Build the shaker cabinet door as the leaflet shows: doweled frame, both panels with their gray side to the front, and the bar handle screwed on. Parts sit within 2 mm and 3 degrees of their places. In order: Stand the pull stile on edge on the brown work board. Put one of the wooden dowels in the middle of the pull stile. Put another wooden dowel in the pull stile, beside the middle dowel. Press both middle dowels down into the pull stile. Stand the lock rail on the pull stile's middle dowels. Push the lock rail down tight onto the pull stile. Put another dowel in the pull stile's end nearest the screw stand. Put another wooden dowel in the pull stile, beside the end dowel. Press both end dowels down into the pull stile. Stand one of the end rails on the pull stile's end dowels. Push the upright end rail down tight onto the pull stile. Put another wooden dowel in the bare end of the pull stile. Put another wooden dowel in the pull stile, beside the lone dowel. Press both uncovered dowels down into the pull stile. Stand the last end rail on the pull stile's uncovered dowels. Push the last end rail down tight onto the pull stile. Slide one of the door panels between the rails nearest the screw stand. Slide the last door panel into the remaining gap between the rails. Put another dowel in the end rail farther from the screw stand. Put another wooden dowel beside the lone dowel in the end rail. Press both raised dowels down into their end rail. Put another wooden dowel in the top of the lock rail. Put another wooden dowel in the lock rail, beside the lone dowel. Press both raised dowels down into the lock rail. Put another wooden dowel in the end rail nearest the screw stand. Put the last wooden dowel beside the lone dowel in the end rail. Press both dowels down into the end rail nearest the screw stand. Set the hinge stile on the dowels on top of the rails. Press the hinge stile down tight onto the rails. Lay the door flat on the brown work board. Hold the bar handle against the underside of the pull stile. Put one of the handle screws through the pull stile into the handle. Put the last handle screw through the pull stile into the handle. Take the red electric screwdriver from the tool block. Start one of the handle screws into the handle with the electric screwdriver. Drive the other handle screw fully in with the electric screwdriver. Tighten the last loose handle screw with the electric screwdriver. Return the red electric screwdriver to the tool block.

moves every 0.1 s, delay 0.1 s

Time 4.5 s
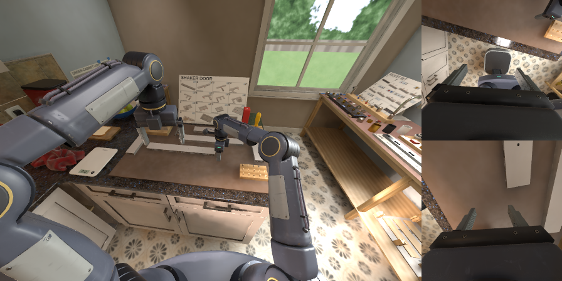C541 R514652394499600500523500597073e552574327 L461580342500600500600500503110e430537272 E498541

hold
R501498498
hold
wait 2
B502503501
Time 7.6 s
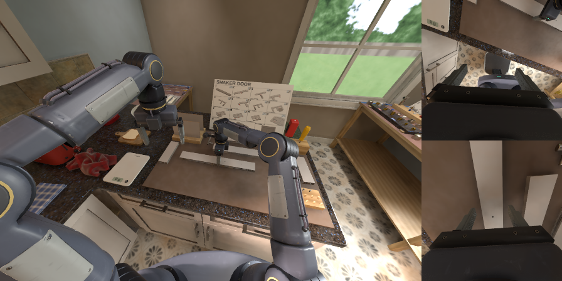C541 R515657393500600500523500597073e552575328 L461580343500600500600500503110e430537272 E498541

hold
hold
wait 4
R500504499
R500509499501500499500
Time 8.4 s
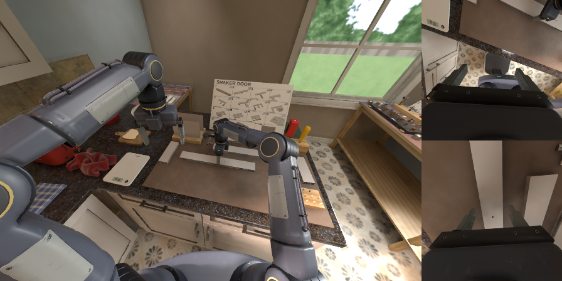C541 R515657393499600500523500597073e552575328 L461580343500600500600500503110e430537272 E498541

R500515499
R500516499
R500516499
R501512499
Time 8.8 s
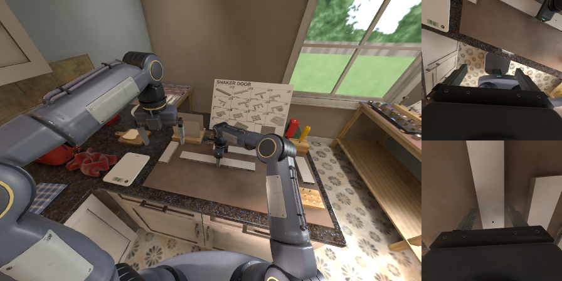C541 R514664393500600500523499597073e551577329 L461580343500600500600500503110e430537272 E498541

R500506499
hold
R500499499
R501499499500500500460
R501499499500500500460
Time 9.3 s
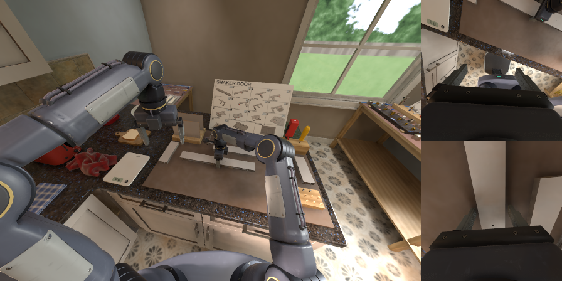C541 R514666393500600501523499597073e551579330 L461580342500600500600500503110e430537272 E498541

R500499499500500500460
R500499499500500500460
R500499499500500500460
R500499499500500500490
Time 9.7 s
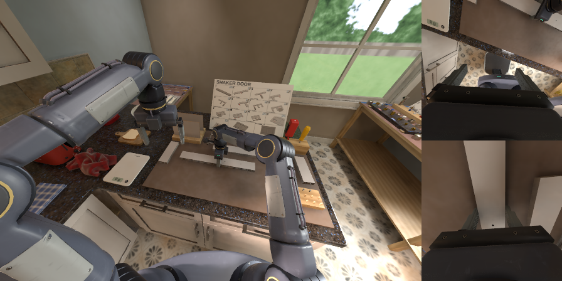C541 R514666393500600500523500597057e551579330 L461580343500600500600500503110e430537272 E498541

R500499499500500500490
R500499499500500500490
hold
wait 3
R500492499 L505504499501498498460
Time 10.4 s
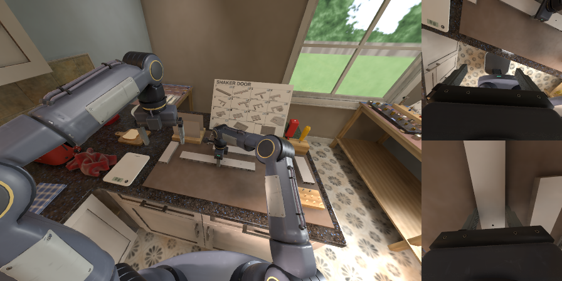C541 R514666393500600500523500597057e551579330 L461580343500600500600500503110e430537272 E498541

R500484499 L512509498502495496460
R500473499 L522517497504492492460
R501467496499501501500 L531523497505489489500
R505470487496503503500 L536527497506487487460
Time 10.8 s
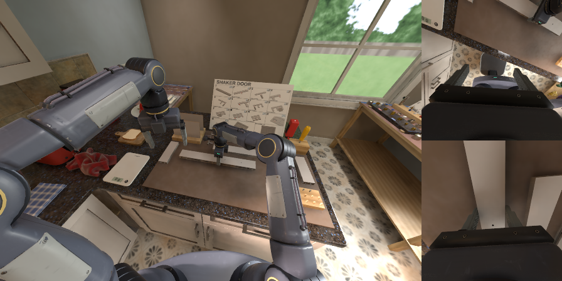C541 R514661393501600500523500597057e551577328 L466584342506600503599494509095e429537270 E498541

R510479477491506505500 L537527498506487487460
R515486468488508507500 L537528498507487486470
R517489464486509508500 L537528498507486486500
R520491462486510507500 L536526497507486486500
